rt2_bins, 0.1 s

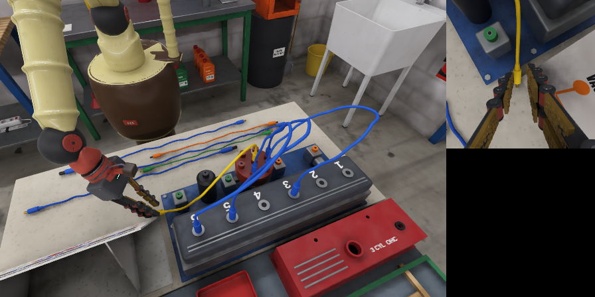R 655 222 63, 4 42 -91, 100 -8 1, 22. Base. Camera 949 444 659, -65 -3 -76, -2 100 -2

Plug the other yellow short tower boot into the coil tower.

0 128 125 133 128 128 128 196 128 128 128
